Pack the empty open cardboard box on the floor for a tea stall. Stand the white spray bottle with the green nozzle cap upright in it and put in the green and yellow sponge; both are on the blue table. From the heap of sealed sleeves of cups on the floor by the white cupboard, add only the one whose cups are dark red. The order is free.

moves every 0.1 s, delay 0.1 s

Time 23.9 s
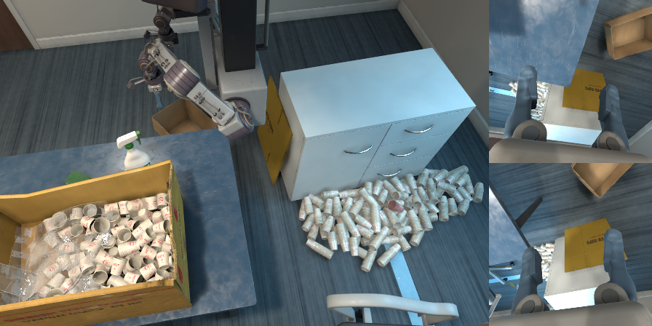C558 R409765556500600500483500599072e452674529 L409754482500600500483500599072e447683437

hold
B504499504
B513497515
B526495529
B539492544
B550491556
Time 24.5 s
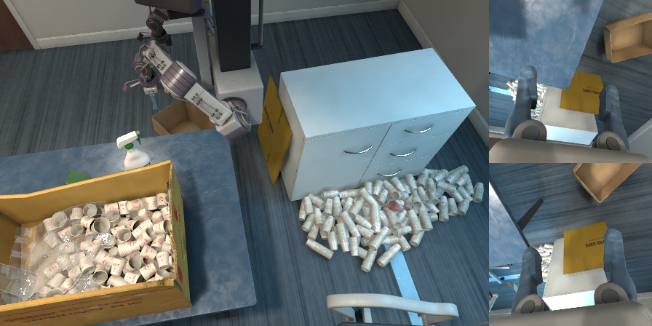C558 R399765552500600500478500598072e446674528 L403754479500600500478500598072e444683436

B559490566
B564489572
B566489575
B565489574
B562490570
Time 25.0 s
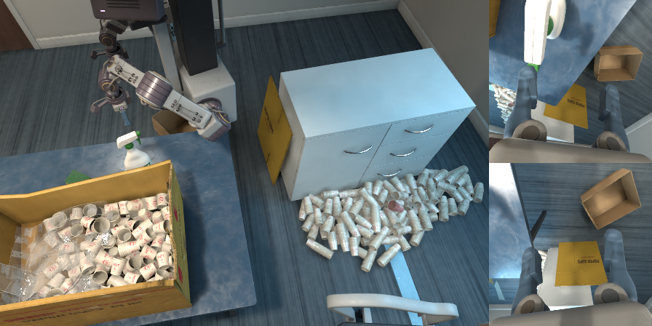C558 R355765528500600500455500589072e409674516 L377754457500600500455499589072e428683426

B555490562
B546492552
B534493539
B522496525
hold
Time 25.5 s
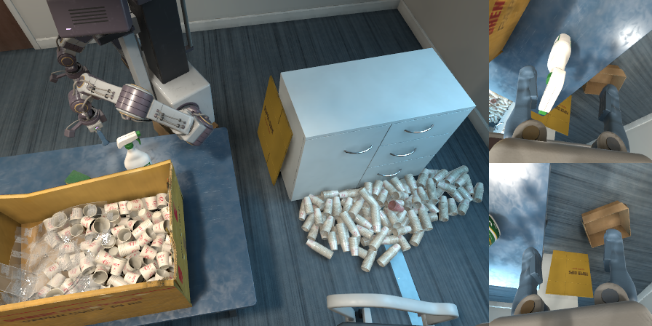C558 R326765501500600500439500579072e379674499 L361754436500600500439500579072e416683414

hold
hold
hold
hold
hold
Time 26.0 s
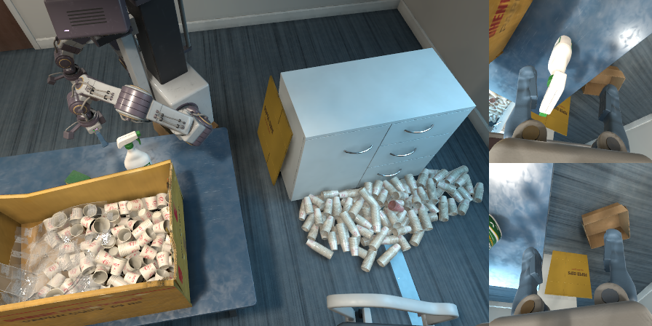C558 R326765500500600500438500579072e377674497 L361754435500600500438500579072e415683413

hold
R499507489500505500500 L503501501500501500500
R497516477500510500500 L506502503
R495526463500516501500 L509503504500502500500
R494532454500520501500 L512503505500503500500
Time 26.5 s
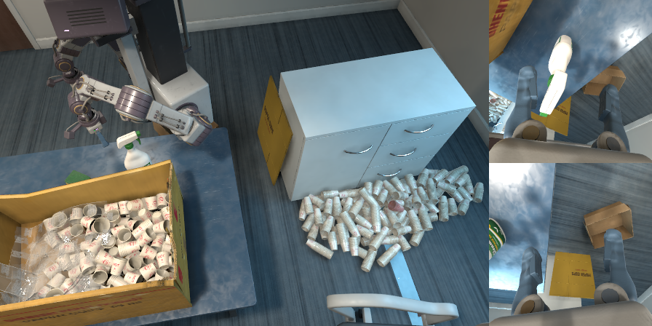C558 R325768496500600500443500582072e375674496 L362754436500600500439500579072e416683413

R493536448499523502500e471514482 L513503506500503500500
R492538445499524502500e468516483 L514503507500503500500
R492538444499524502500e464518487 L514504507500503500500
R491538443499524502500e466522483 L514504507500503500500
R492538443499524502500 L514504506500504500500
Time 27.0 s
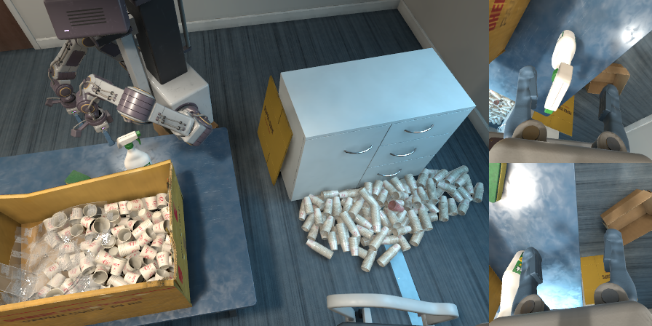C558 R322782477499600501470498595072e364680488 L367755438500600500442500581072e418682411

R492538443498524502500 L514504506
R493538443499525502500e471533477 L514504507500503499500
R493538444499525502500 L514504507500503499500
R492538444499525502500 L514504507500504499500
R492538444498524502500 L515504507
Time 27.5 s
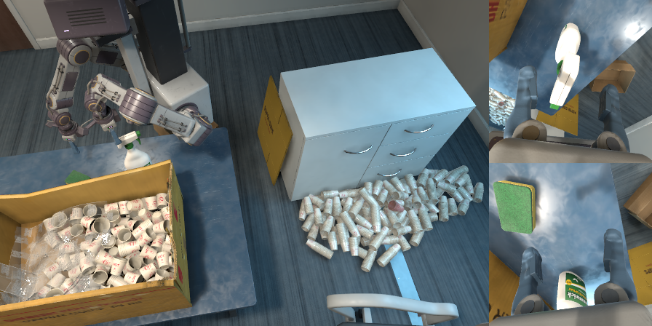C558 R319797455497600502502498600072e352691479 L372757441500600500446500584072e420682409

R492539443498524502500 L515504506500503500500
R493538445499524502500 L514504506500503500500
R494533451499521502500 L512504506500503500500
R495527460499518502500 L510503505
R497518474 L506502503501502500500
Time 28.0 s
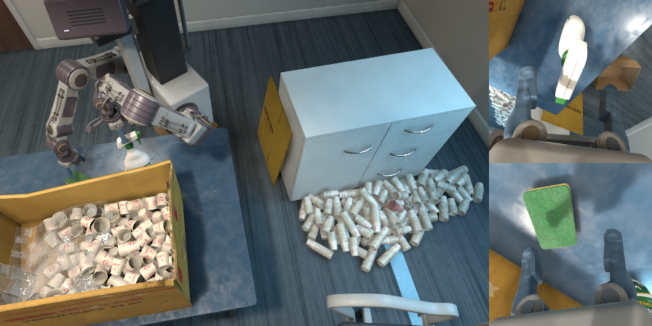C558 R316811434496600503533499595072e346710470 L377759443500600499449500586072e421681408

hold
L501500501
R500501498499501500500
hold
hold
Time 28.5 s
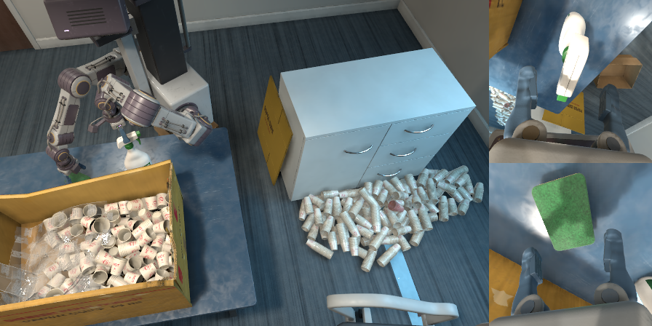C558 R315814430495600502540500592072e345717467 L379759444500600500450500587072e422681407

R495506502 L500507501499502499486
R491512503 L499514502499504499500
R488520505500501500500 L499521503
R488524505 L499524502500503500500
R491527504 L500525501
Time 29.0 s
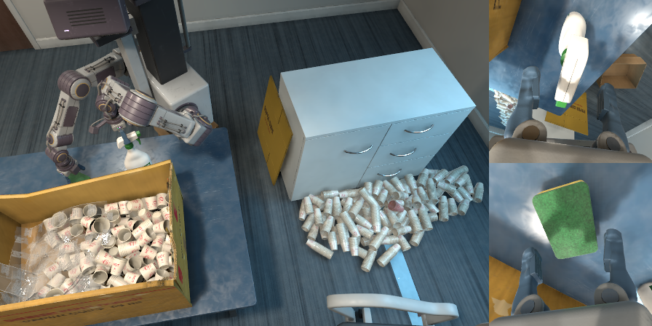C558 R313818430496600502540500591072e343720467 L378763444501600499453501588062e419682408

R494527502 L501524500
R497524501 L501522500
R498519501 L500517500
R499512501 L500511500
L500506500
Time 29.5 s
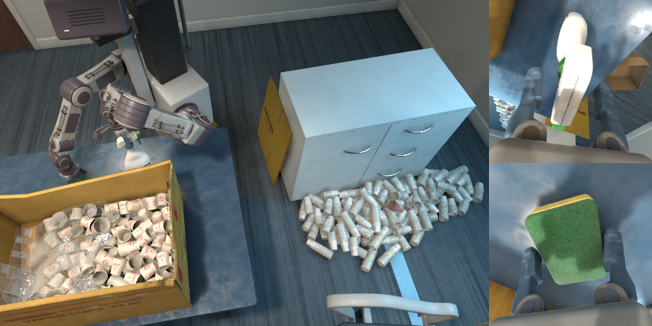C558 R311827431496600502541500591072e341729467 L378772444500600500454501589058e415685408

R500502500
R500501500500500500464 L500501500500500500460
L500500500500500500460
L500500500500500500460
L500500500500500500460
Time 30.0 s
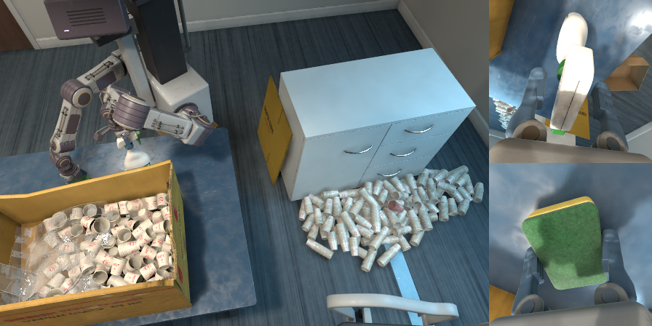C558 R311828431496600502541500591063e341730467 L378773444500600500454501589049e414686408

L500500500500500500460
L500500500500500500464
hold
R501500500500500500492
hold
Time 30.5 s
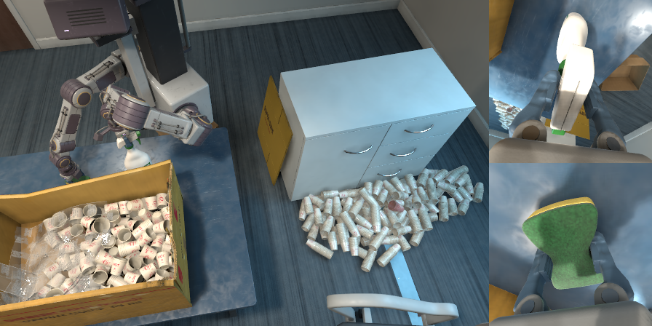C558 R311828431496600502541500591039e341730467 L378773444500600500454501589024e414686408

hold
R500501500
hold
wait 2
R500491500500500500510 L500496501
R501481501 L500493500
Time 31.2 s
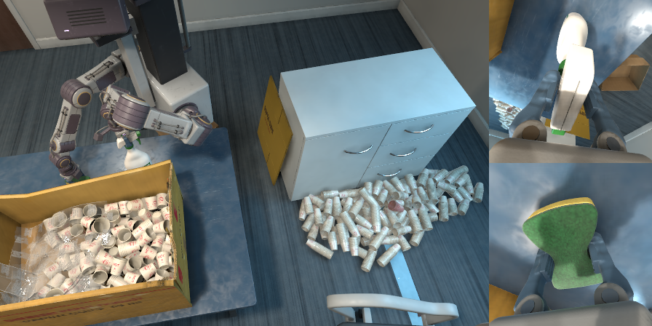C558 R311828431496600502541500591035e341730467 L378773444500600500454501589023e414686408

R504471506500500501495 L499488500
R507468512500499500490 L498484500
R512473519500494498500 L498483500
R516481525501488496500 L498480500
R519488530501482495500 L498480500
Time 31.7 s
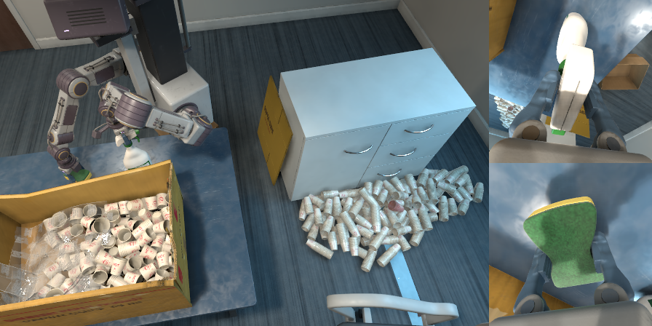C558 R313818435496600501538500592039e342719468 L378769444501600499454501589023e416685408

R521493533501478494494 L498480500
R523496537501476493500 L497482501
R525498541501476493500 L496484502501499501500
R527499544502476493500 L495486503501497501500
R527499545502476493500 L495489504501495501500
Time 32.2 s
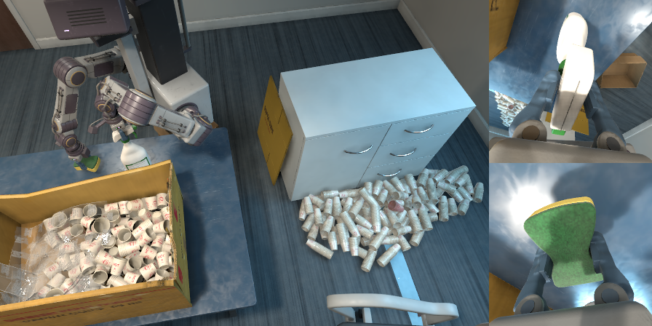C558 R322816449503600502510497599039e343709472 L377762445500600500454500589023e419682409

R528499545502476493500e507486503 L495491504500493500500
R528499545501476493506e505488504 L495493505500492500500
R527499545501476493510e500489508 L494494505500492500500
R528500546501476493500e497490510 L494496506500492501500
R528499546501476493490 L494496506500492500500
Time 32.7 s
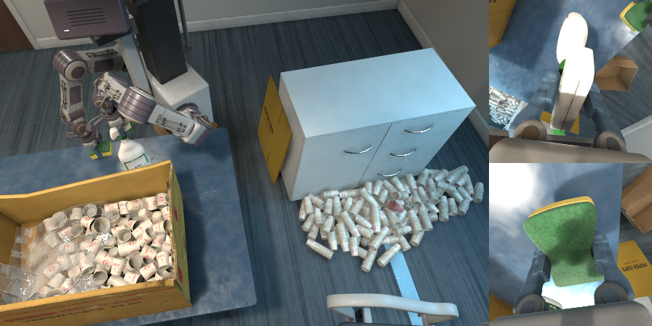C558 R332816466510599506478497597047e345703474 L375760446500600500446500584023e419682410

R528499546502476493490 L494497506500491500500
R528499545502476493500 L494497506500491500500
R527500544502476493500 L493497506500492501500
R523500539501479494500 L494497506500493500500
R519499532501483495492 L495497505500494500500
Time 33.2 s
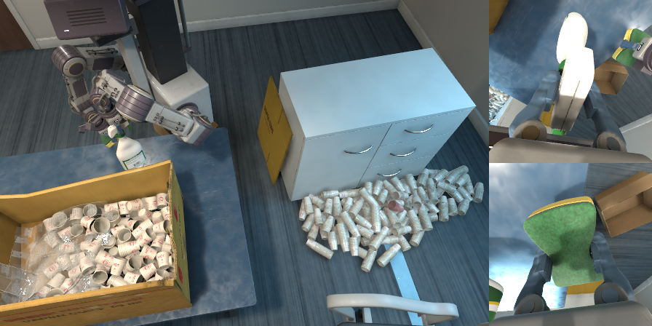C558 R343815484516598512448498585040e344701476 L373759449500600500436500577023e416682413

R512499521501489497500
R506500511501494498500
R502500504
hold
hold
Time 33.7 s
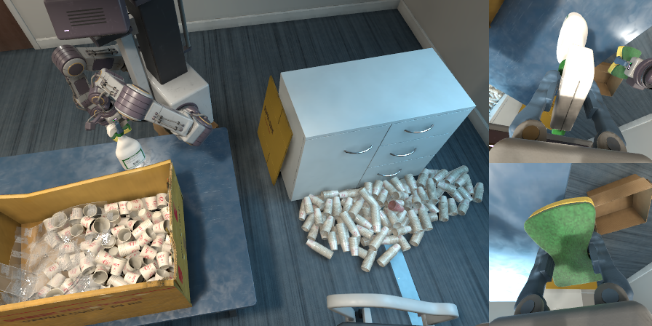C558 R347815491518597515437500578035e344701477 L372759450500600500433500574023e415683414

R500500500500500500510
hold
hold
hold
R500500499500500500490 B497497500
B492493500
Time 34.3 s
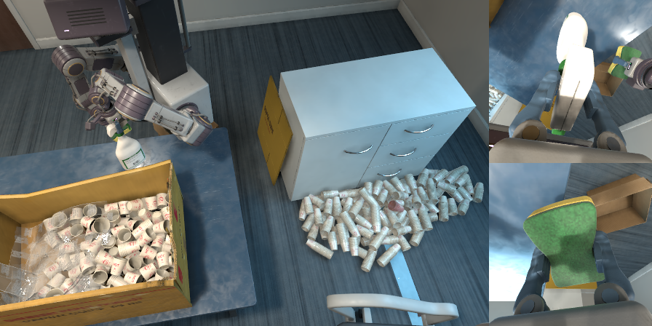C558 R347815491518597515437500578047e344701477 L372759450500600500433500574023e415683414

B485486500
R500500502 B479480501
B474475501
B469470501
B464465501
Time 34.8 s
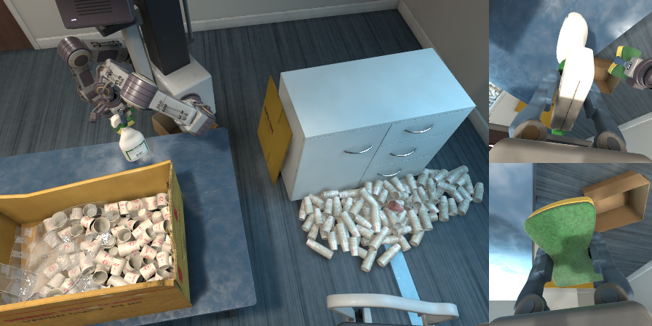C558 R349815503518597515437500578037e346701487 L374759463500600500433500574023e417682425

B460461501
B456457501
B453454502
B450451502
B448449502
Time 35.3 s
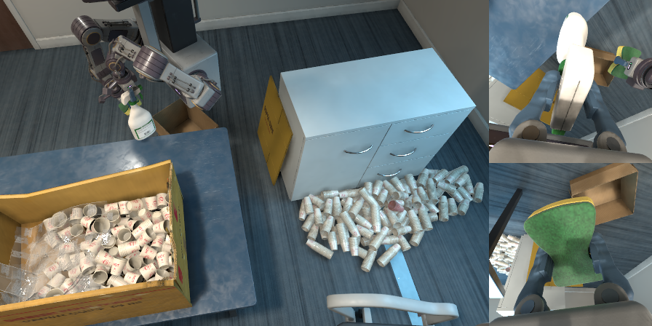C558 R353815533518597515437500577037e350701516 L378759493500600500433500574023e421682454

B447448502
B446447502
B446447502
B446448501
B448449501
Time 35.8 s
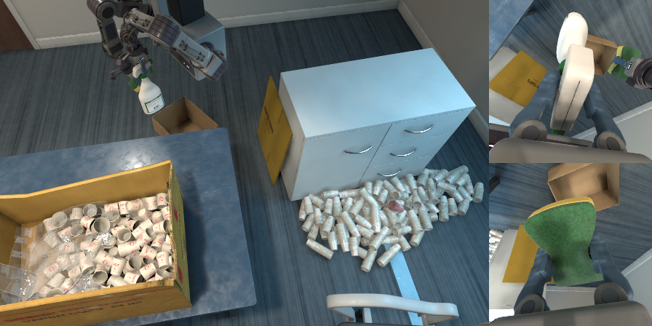C558 R358815571518597515436500577037e354701553 L383759531500600500432500573023e426682491

B450451502
B453454502
B456457501
B460461501
B464465501
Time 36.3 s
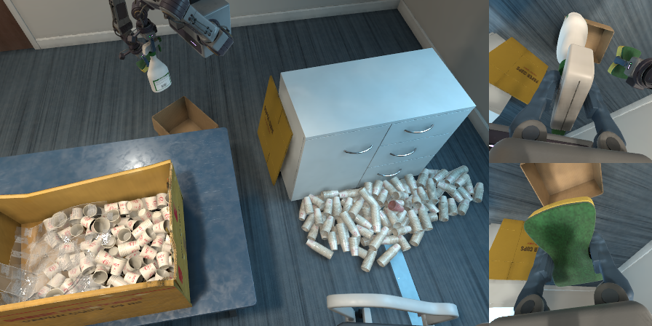C558 R362815605518597515436500577037e358701588 L387759565500600500432500573023e431683526

B469470501
B474474501
B480480501
B486486501
B492492500
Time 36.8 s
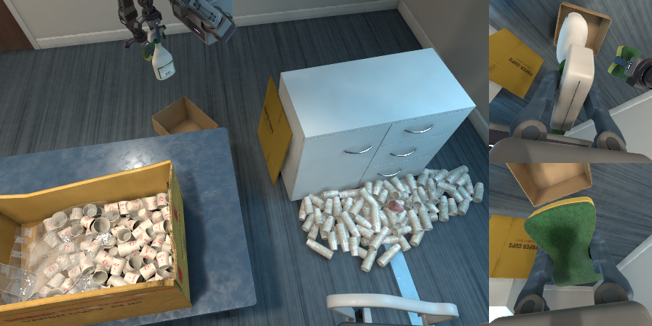C558 R364815624518597515435500576037e361701609 L389759584500600500431500573023e433683547

hold
hold
hold
hold
hold
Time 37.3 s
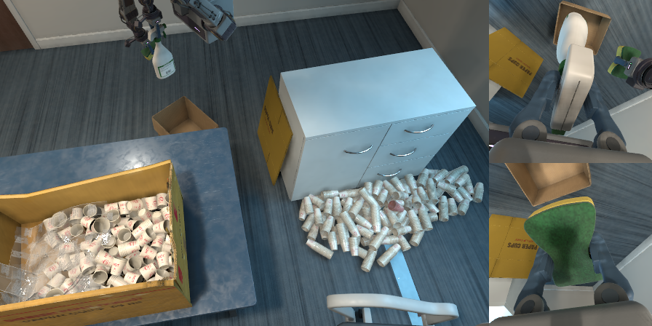C558 R364815625518597515435500576037e361701611 L389759585500600500431500573023e434683550

hold
hold
R500501500 L500498500
R500504500e500504500 L500501500e501503500
R500509500e500509500 L500507500e501509500
R500516500e500516500 L500514500e501516501
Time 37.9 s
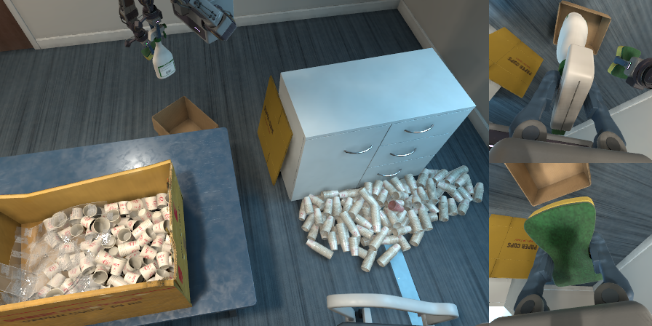C558 R364816625518597515435500576037e361701611 L389760586500600500431500573023e434683550

R500523500e500523500 L500521500e501522501
R500529500e499529499 L500527500e500527500
R499533500e498533498 L500531500e499530500
R499534499e498534499 L500532500e499530500
R499532500e499532499 L500530500e500530500
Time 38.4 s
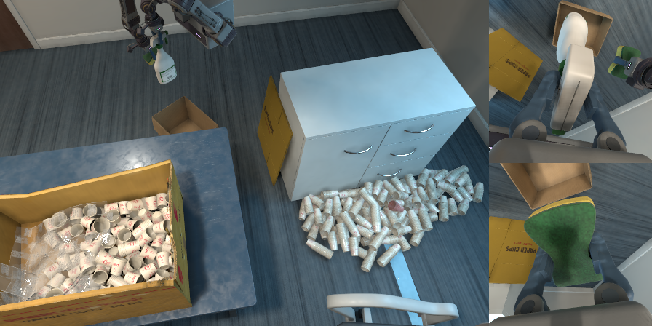C558 R364826625518597515435500576037e361710611 L390770586500600500432500573023e433691550

R500530500e499530500 L500528500e501529501
R500529500e500529500 L500527499e501528500
R500528500e500528500 L499526499e501527500
R500529500e500529500 L499526499e501527500
R500528500e500528500 L499525500e501527501
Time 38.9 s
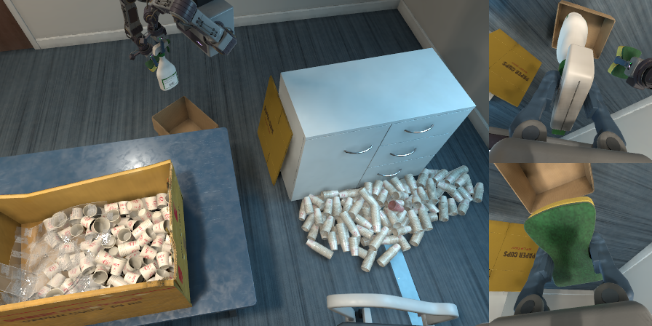C558 R364838625518597515435500576037e360722611 L389782585500600500432500573023e433703550

R500529500e500529500 L500526500e501528501
R500529500e500529500 L500527500e501528500
R500528500e500528500 L500526500e502528500
R500528499e501528500 L500526500e501528500
R499527500e501527501 L500525500e502528501
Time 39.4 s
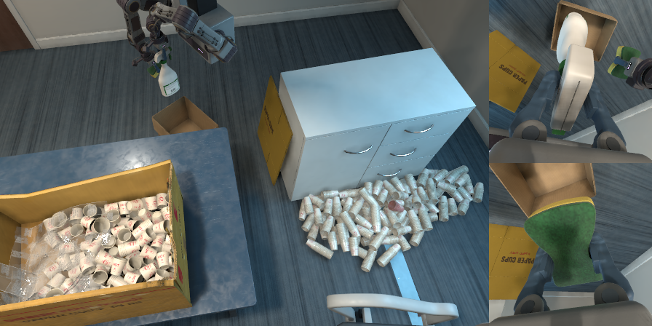C558 R364849626518597515435500576037e360734611 L389793585500600500432500573023e433714550

R500530500e500530500 L500527500e501529500
R500530500e500530500 L500527500e501529500
R500530500e500530500 L500527500e501529500
R499529499e500529500 L500527500e501528501
R499527500e501527501 L500525500e502527501
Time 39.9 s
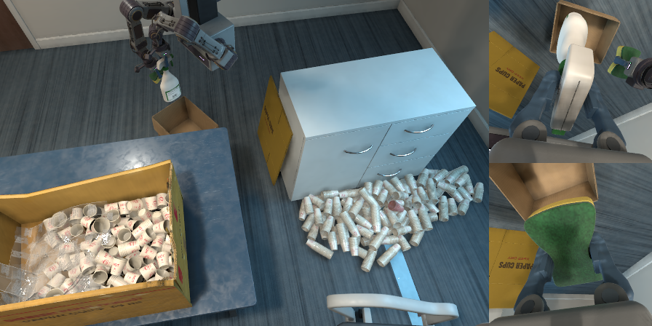C558 R364860625518597515435500576037e360745611 L390804586500600500432500573023e433725550

R499523500e503524502 L499522500e504526501
R500518500e503518502 L499516500e504522501
R500511500 L499509500e502515501
Le501507500
hold
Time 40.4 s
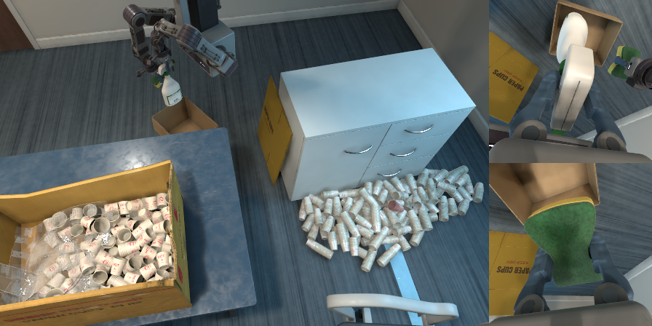C558 R364868626518597515435500576037e361754611 L389812586500600500432500573023e433735550

hold
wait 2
R500503500 L500500500
R500507500e500507500 L500504500e502504501
R500513500e500513500 L500510499e502511501
R500519499e501519500 L500517499e503518501
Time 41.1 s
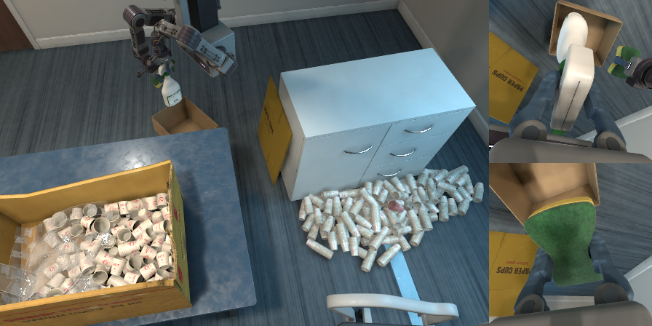C558 R364869626518597515435500576037e361755611 L389813586500600500432500573023e433736550

R500525500e500525500 L500523500e501524501
R500531500e498531499 L500529500e499528500
R499534500e497534498 L500532500e498530500
R499533500e498533499 L500531500e499530500
R500531500e499531499 L500529500e500529500
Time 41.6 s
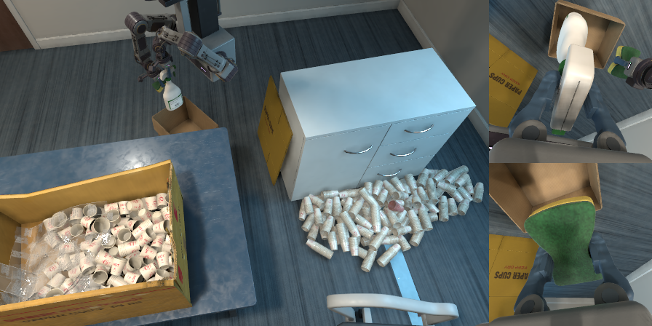C558 R364879625518597515435500576037e360764611 L389822586500600500431500573023e433745550

R500530500e500530500 L500527500e501528500
R500530500e500530500 L500527500e501528500
R500528500e501528500 L500526500e502528501
R500528499e501529500 L499527500e501528500
R500527500e501527500 L499526500e502528501
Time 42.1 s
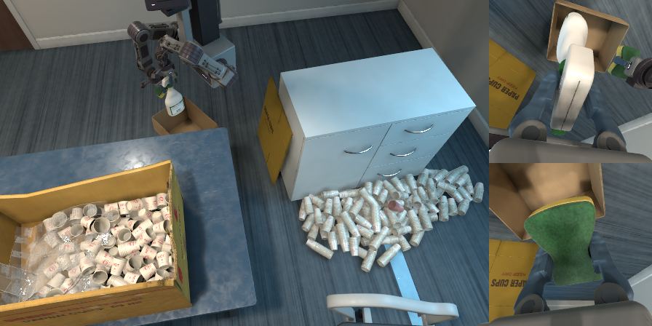C558 R364891626518597515435500576037e360776611 L390834586500600500432500573023e433757550

R500529500e500529500 L499526500e501528500
R499529500e499529500 L500527499e501528500
R499528500e500528500 L500525499e501527500
R499528500e500528500 L500526500e501527500
R500527499e500527500 L500525500e502527501
